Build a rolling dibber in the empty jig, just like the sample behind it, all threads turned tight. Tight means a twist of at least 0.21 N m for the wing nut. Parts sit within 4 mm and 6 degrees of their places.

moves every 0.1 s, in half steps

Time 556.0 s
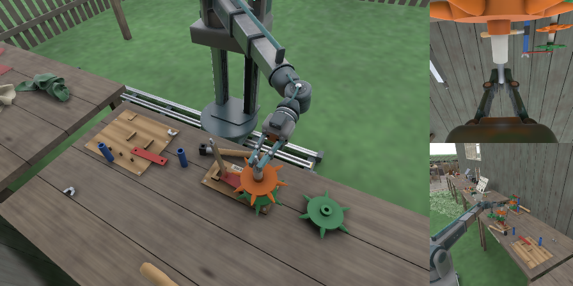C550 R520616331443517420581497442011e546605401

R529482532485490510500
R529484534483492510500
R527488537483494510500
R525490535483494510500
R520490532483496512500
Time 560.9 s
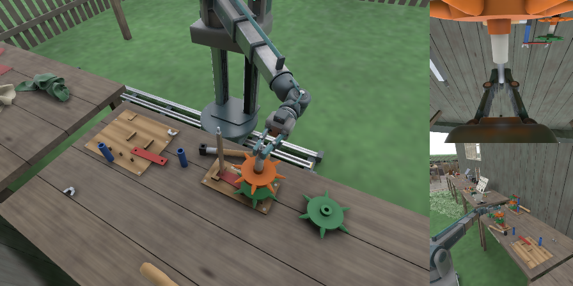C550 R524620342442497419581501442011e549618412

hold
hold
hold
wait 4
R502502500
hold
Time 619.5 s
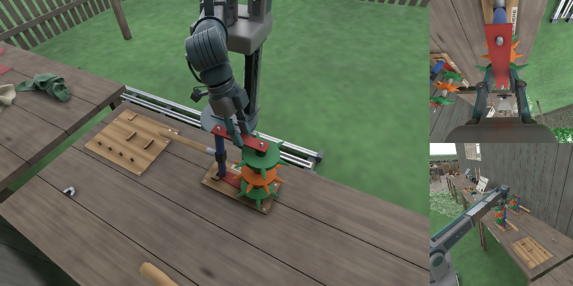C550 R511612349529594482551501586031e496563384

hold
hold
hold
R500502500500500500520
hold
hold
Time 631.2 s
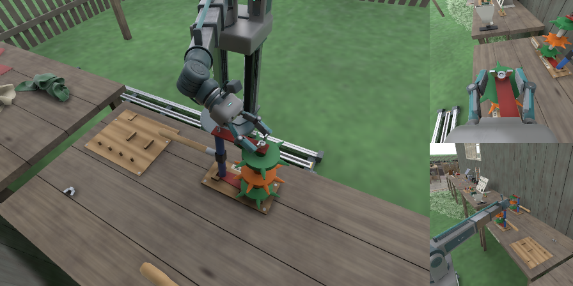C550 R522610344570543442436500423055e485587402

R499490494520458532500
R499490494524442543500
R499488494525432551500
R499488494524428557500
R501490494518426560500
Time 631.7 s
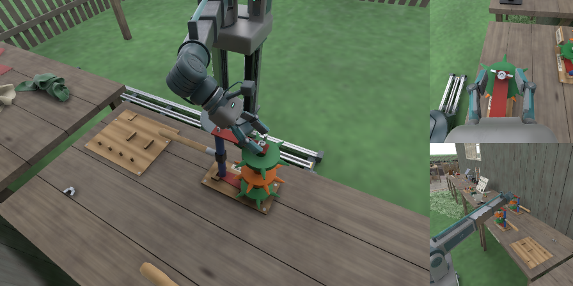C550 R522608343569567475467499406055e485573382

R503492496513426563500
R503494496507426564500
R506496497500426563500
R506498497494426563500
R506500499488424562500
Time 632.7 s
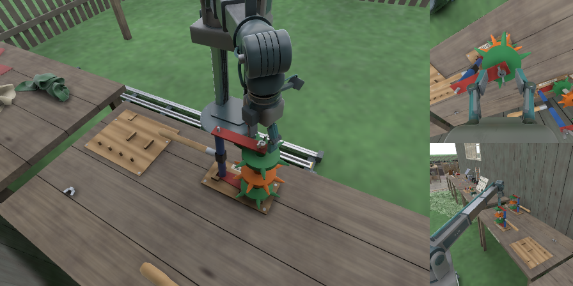C550 R524608342504600503564499424055e519556365

R502502500491366507500
R500500500496354503500
R500500500498348500500
R500500500500346500500
R500500500500346500500
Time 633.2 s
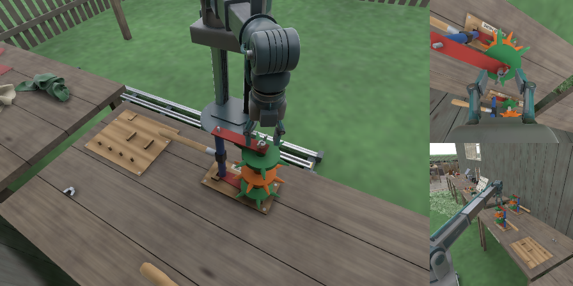C550 R524608342500600500600500506055e521556367

R500500500500352500500
R500500500500362500500
R500500500500384500500
R500500500500408500500
R500500500500442500500
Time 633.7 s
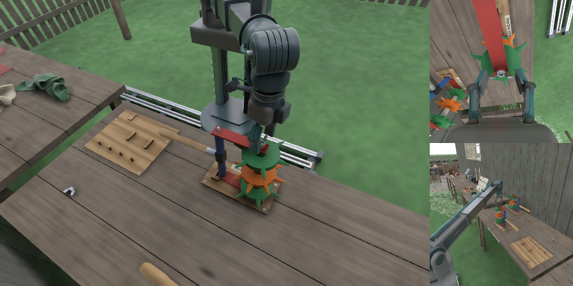C550 R524608342500600500560500580055e521556367

R500500500500468500500
hold
hold
hold
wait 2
R500500498500500500481
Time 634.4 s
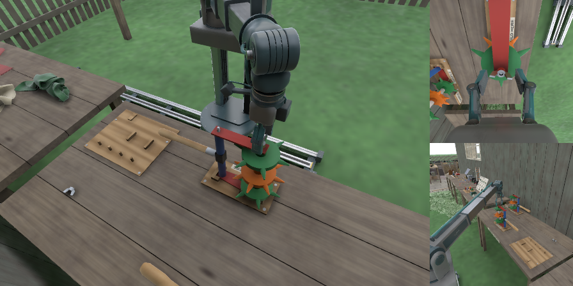C550 R524608342500600500549500587055e521556367

hold
hold
R500500500
hold
hold
R500500500500508500500
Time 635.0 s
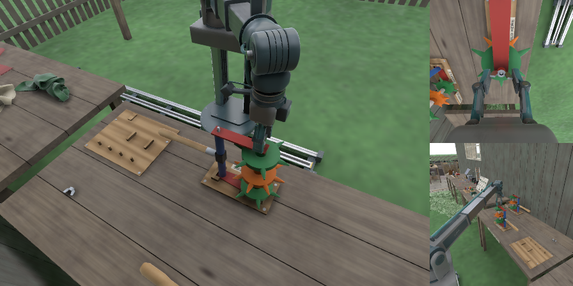C550 R524608342500600500549500587042e521556367

R500500500500548500490
R500500500500596500500
R500500500500634500500
R500500500500654500500
R500500500500662500500
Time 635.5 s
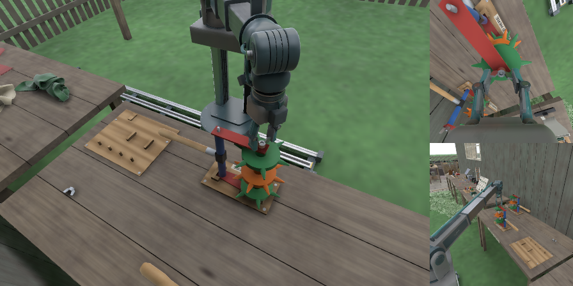C550 R524608342500600500593500537042e521556367

R500500500500664500500
R500500500500664500500
R500500500500664500500
R500500500500666500500
R500500500500666500500
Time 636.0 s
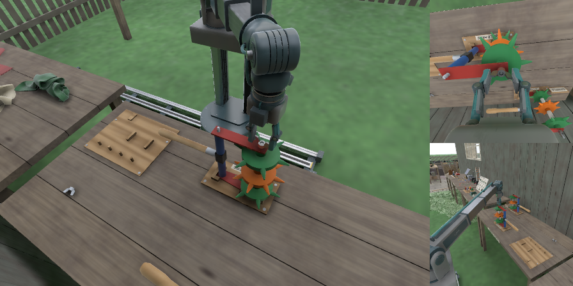C550 R524608342500600500576500435042e521556367

R500500500500666500500
R500500500500664500500
R500500500500664500500
R500500500500664500500
R500500500500666500500
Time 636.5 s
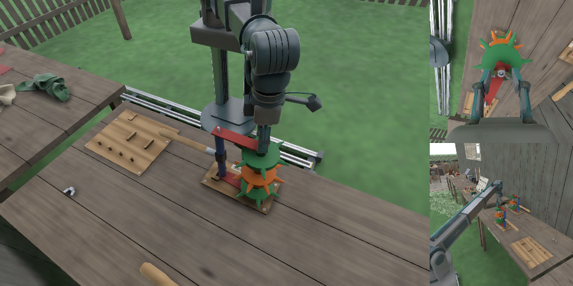C550 R524609342500600500479500402042e521556367

R500500500500666500500
R500500500500666500500
R500500500500658500500
R500500500500618500500
hold
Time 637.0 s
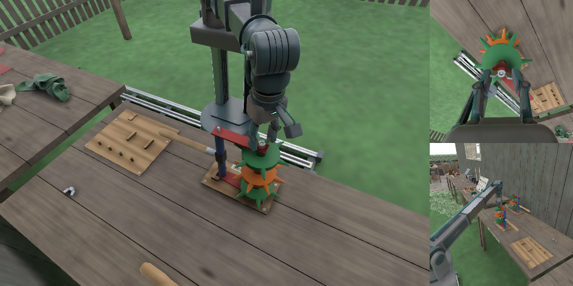C550 R524609342500600500407500463042e521557367

hold
hold
hold
hold
R500500500500500500513
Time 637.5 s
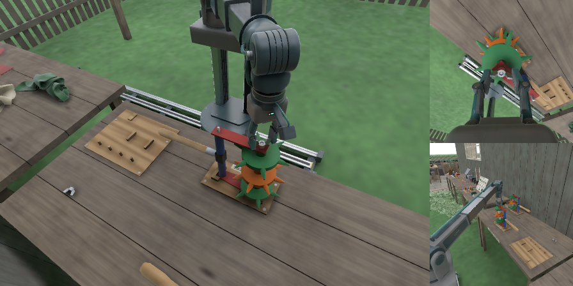C550 R524609342500600500404500471042e521557367

hold
hold
hold
R500500500500492500500
R500500500500454500500
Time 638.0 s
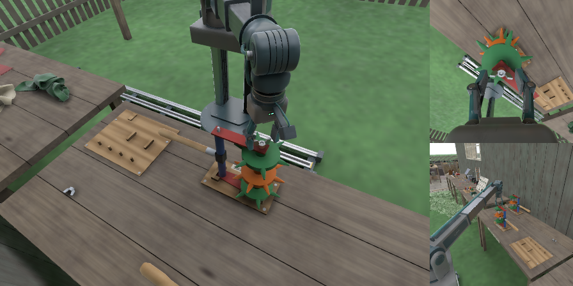C550 R524609342500600500405500469055e521557367

R500500500500408500500
R500500500500370500500
R500500500500352500500
R500500500500344500500
R500500500500342500500
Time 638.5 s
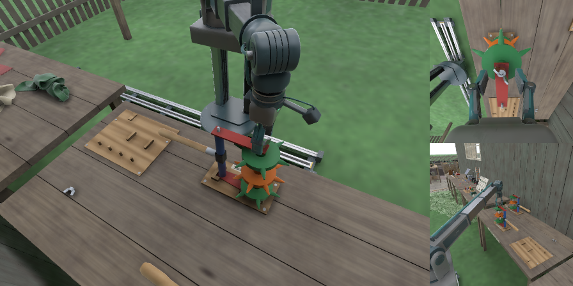C550 R524609342500600500460500408055e521557367

R500500500500340500500
R500500500500340500500
R500500500500340500500
R500500500500340500500
R500500500500340500500
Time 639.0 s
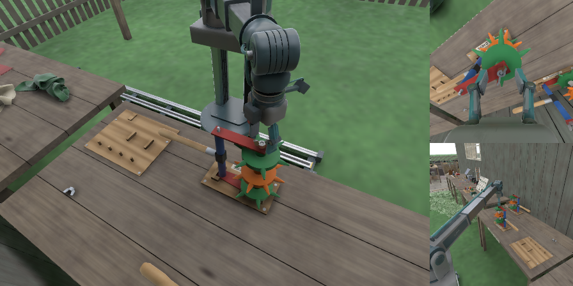C550 R524609342500600500560500420055e521557367

R500500500500340500500
R500500500500340500500
R500500500500340500500
R500500500500340500500
R500500500500340500500
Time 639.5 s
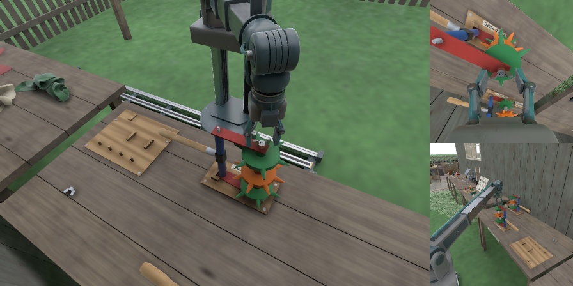C550 R524609342500600500599500513055e521557367

R500500500500340500500
R500500500500340500500
R500500500500340500500
R500500500500340500500
R500500500500340500500
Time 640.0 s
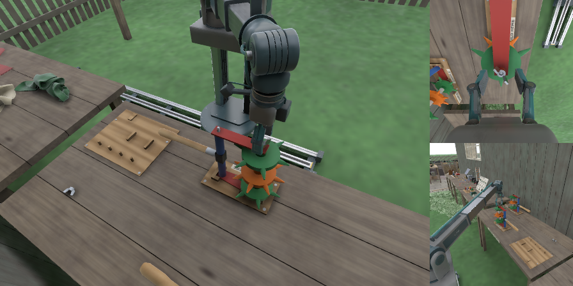C550 R524609342500600500538500592055e521557367

R500500500500340500500
R500500500500340500500
R500500500500340500500
R500500500498340500500
R500500500498340500500
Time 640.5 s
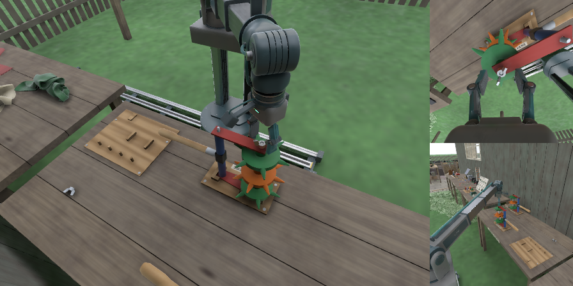C550 R524609342500600500439500579055e521557366

R500500500500340500500
R500500500500348500500
R500500500500386500500
R500500500500432500481
hold
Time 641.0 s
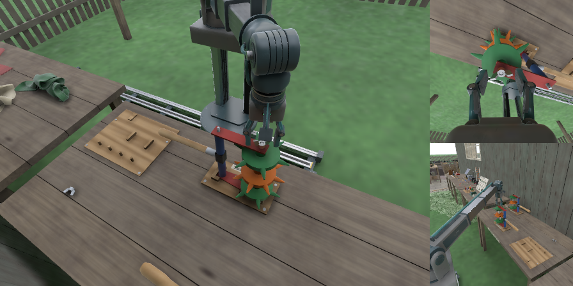C550 R524609342500600500401500512054e521557367

hold
hold
hold
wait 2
R500500500500500500490
hold
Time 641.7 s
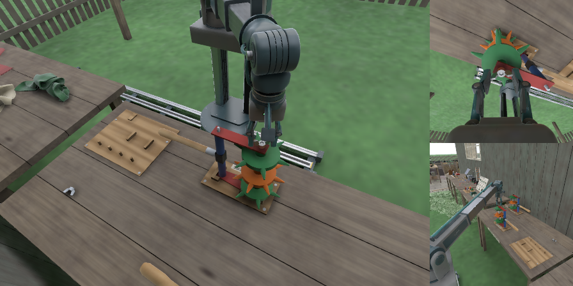C550 R524609342500600500400500509042e521557367

hold
hold
hold
R500500500500546500500
R500500500500594500500
R500500500500634500500
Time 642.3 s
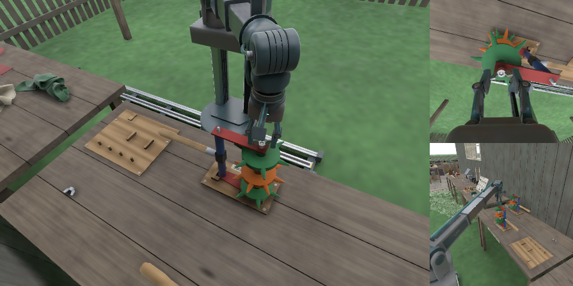C550 R524609342500600500406500535042e521557367

R500500500500650500500
R500500500500656500500
R500500500500658500500
R500500500500660500500
R500500500500660500500
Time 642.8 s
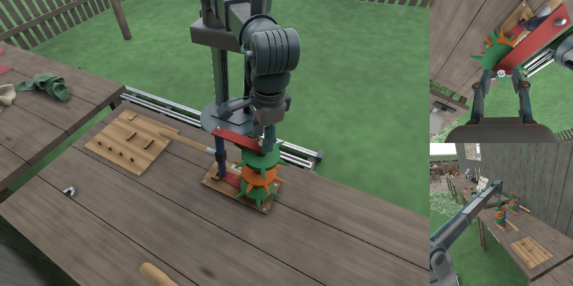C550 R524609342500600500481500598042e521557367

R500500500500660500500
R500500500500660500500
R500500500500660500500
R500500500500660500500
R500500500500660500500
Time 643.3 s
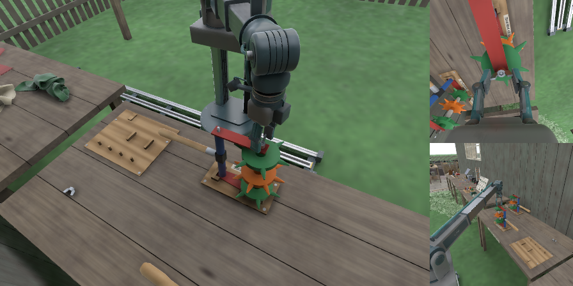C550 R524609342500600500576500565042e521557367

R500500500500660500500
R500500500500660500500
R500500500500662500500
R500500500500662500500
R500500500500660500500
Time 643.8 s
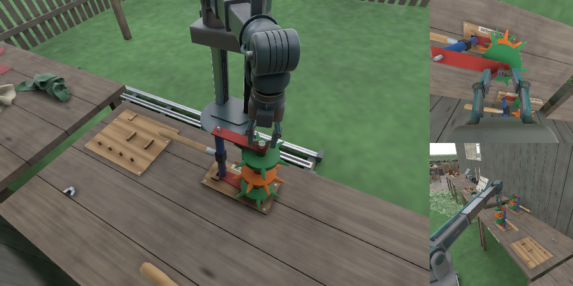C550 R524609342500600500594500466042e521557367

R500500500500660500500
R500500500500660500500
R500500500500660500500
R500500500500660500500
R500500500500660500500
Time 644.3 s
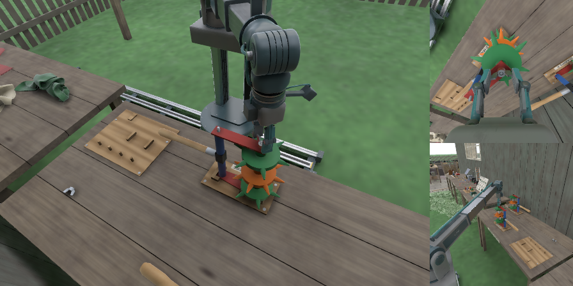C550 R524609342500600500517500402042e521557367

R500500500500660500500
R500500500500660500500
R500500500500660500500
R500500500500660500500
R500500500500654500500
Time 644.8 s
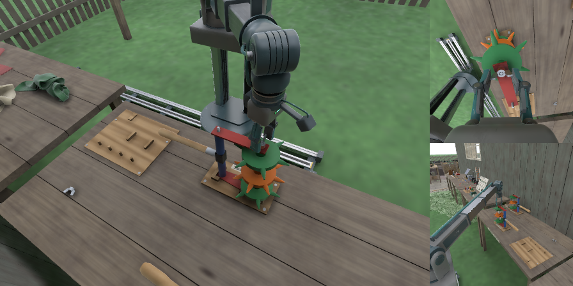C550 R524609342500600500423500436042e521557366

R500500500500614500500
R500500500500568500500
hold
hold
hold
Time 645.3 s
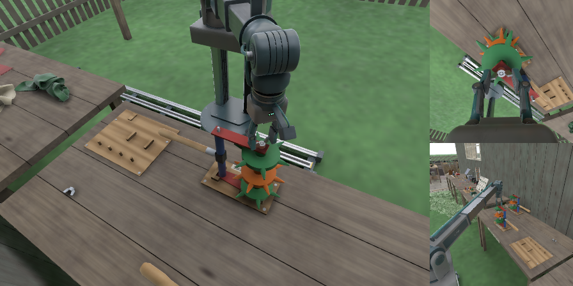C550 R524609342500600500404500471042e521557367

hold
R500500500500500500513
hold
hold
hold
hold
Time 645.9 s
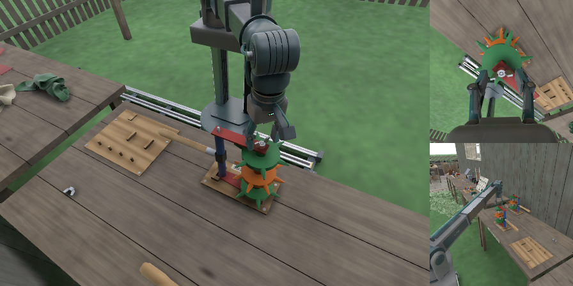C550 R524609342500600500404500471055e521557367

hold
R500500500500492500500
R500500500500452500500
R500500500500404500500
R500500500500364500500
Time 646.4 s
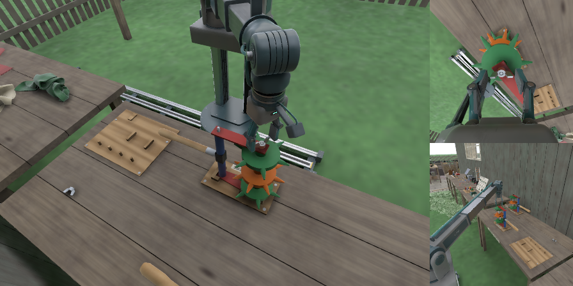C550 R524609342500600500416500446055e521557367

R500500500500344500500
R500500500500336500500
R500500500500334500500
R500500500500334500500
R500500500500334500500
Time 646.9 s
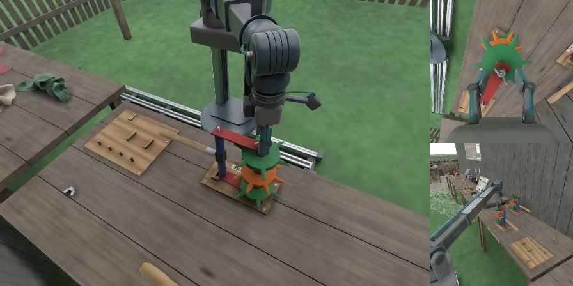C550 R524609342500600500507500400055e521557367

R500500500500332500500
R500500500500332500500
R500500500500332500500
R500500500500332500500
R500500500500332500500
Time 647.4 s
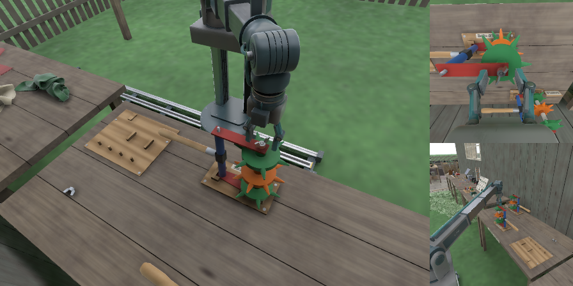C550 R524609342500600500592500461055e521557367

R500500500500332500500
R500500500500332500500
R500500500500342500500
R500500500500382500500
R500500500500430500481
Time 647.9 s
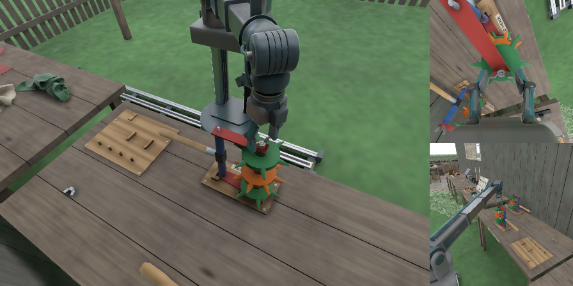C550 R524609342500600500583500556055e521557367

hold
hold
hold
hold
hold
R500500500500508500500
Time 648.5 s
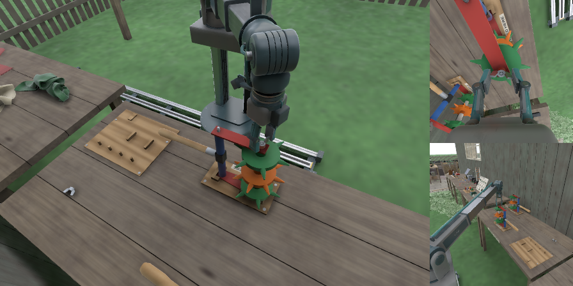C550 R524609342500600500578500563042e521557367

R500500500500548500490
R500500500500596500500
R500500500500636500500
R500502500500656500500
R500502500500664500500
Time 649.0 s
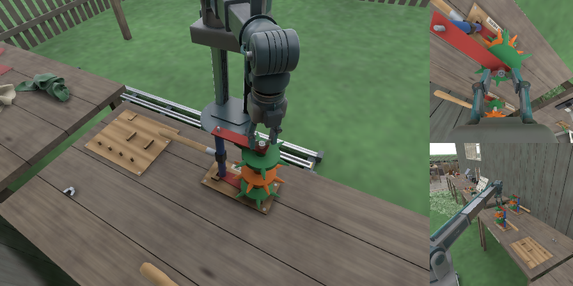C550 R524609342500600500600500510042e521557367

R500502500500666500500
R500502500500666500500
R500502500500668500500
R500502500500668500500
R500502500500668500500
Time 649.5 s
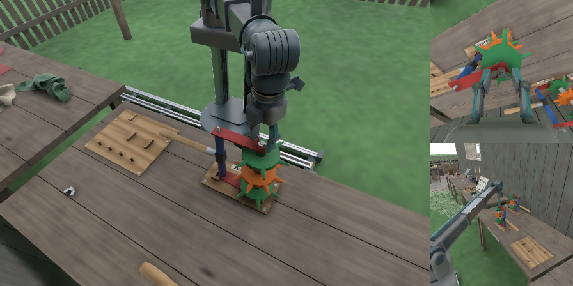C550 R524609342500600500554500416042e521557367

R500502500500668500500
R500502500500668500500
R500502500500668500500
R500502500500668500500
R500502500500668500500
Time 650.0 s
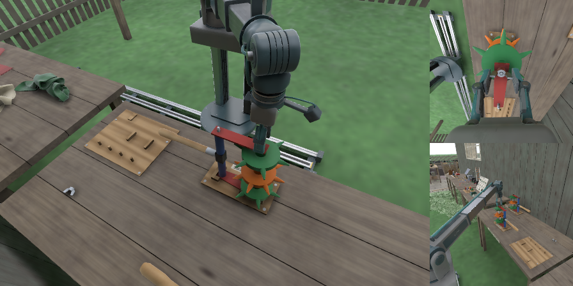C550 R524609342500600500449500414042e521557367

R500502500500660500500
R500502500500618500500
R500502500500570500500
hold
hold
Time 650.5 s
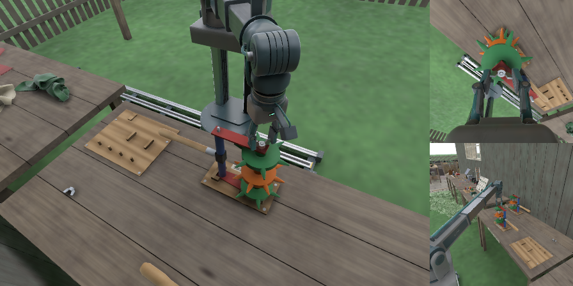C550 R524609342500600500405500470042e521557366

hold
hold
R500500500500500500513
hold
hold
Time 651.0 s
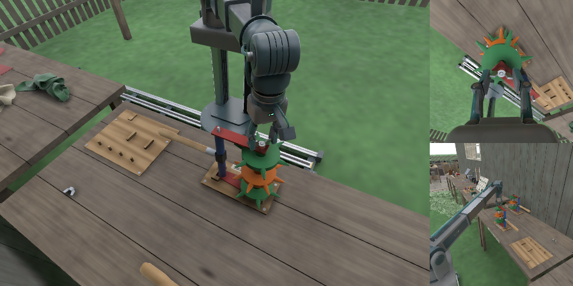C550 R524609342500600500404500471049e521557366

R500500500
R500500500500492500500
R500500500500452500500
R500500500500408500500
R500500500500370500500
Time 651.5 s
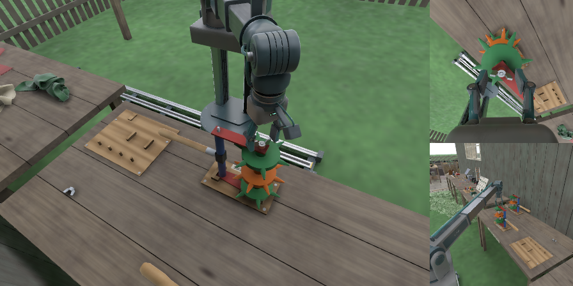C550 R524609342500600500411500454055e521557367

R500500500500352500500
R500500500500344500500
R500500500500342500500
R500500500500340500500
R500500500500340500500
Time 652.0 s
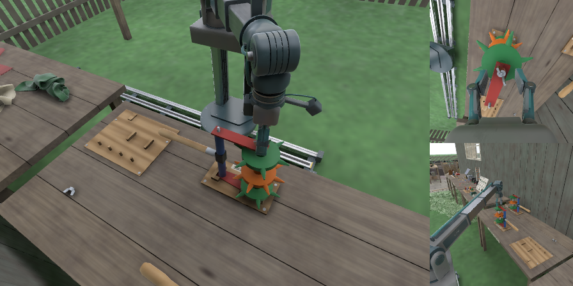C550 R524609342500600500490500400055e521557367

R500500500500340500500
R500500500500340500500
R500500500500340500500
R500500500500340500500
R500500500500340500500
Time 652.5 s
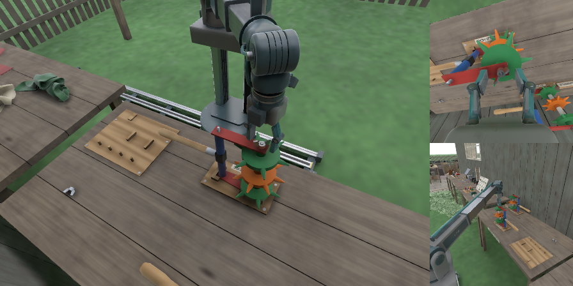C550 R524609342500600500582500442055e521557367

R500500500500340500500
R500500500500340500500
R500500500500340502500
R500500500500340502500
R500500500500340502500
